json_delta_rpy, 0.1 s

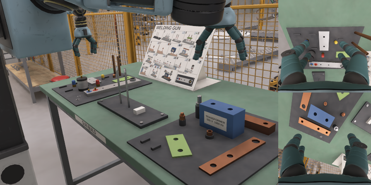R 483 -304 218, 2 -1 -100, -45 89 -1, 112, tips 19 -66 131, 19 66 131, -19 66 131, -19 -66 131. L 397 495 161, 0 -1 -100, 100 -3 0, 75, tips 19 44 131, 19 -46 131, -19 -46 131, -19 46 131. Base. Camera -129 -778 381, 52 79 -33, 81 -58 -9

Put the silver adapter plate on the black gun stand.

{"right": {"position": {"x": -22.0, "y": -11.8, "z": -8.3}, "rotation": {"roll": -0.1, "pitch": 0.0, "yaw": 4.9}}, "left": {"position": {"x": 0.1, "y": -0.2, "z": -24.3}, "grip": 0.60, "thumb": {"thumb_x": 0.0, "thumb_y": -4.0, "thumb_z": -0.5}, "index": {"index_x": 0.0, "index_y": 6.8, "index_z": -0.5}, "middle": {"middle_x": 0.0, "middle_y": 6.8, "middle_z": -0.5}, "ring": {"ring_x": 0.0, "ring_y": -6.8, "ring_z": -0.5}}}
